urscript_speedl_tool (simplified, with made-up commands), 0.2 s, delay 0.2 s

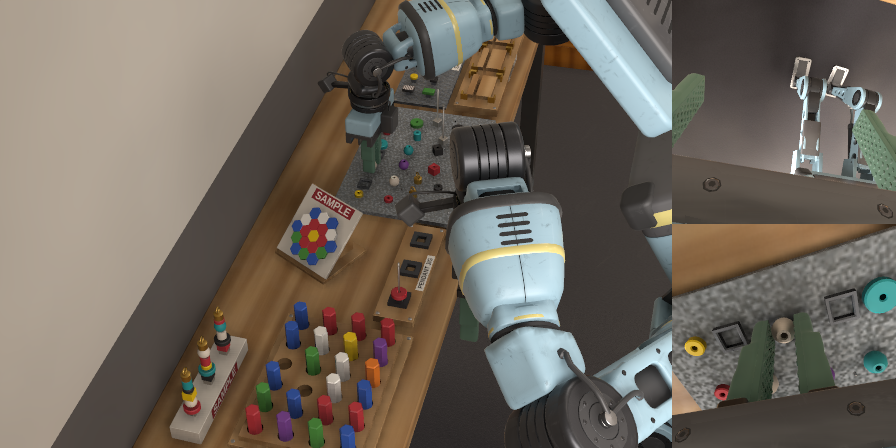R 2 1192 1521, 0 100 -1, 36 1 93, 16. L 124 947 944, 0 100 0, 30 0 95, 110. Base. Camera 2040, -3 66 75, 100 5 0

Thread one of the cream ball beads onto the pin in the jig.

right: speedl(in_tool([-0.072, -0.135, -0.120, 0.00, 0.01, -0.04]), a=5)
right: rq_move(226)
left: speedl(in_tool([0.000, 0.000, 0.000, 0.00, 0.00, 0.00]), a=5)
left: rq_move(0)
set_base([0.000, 0.000, 0.00])
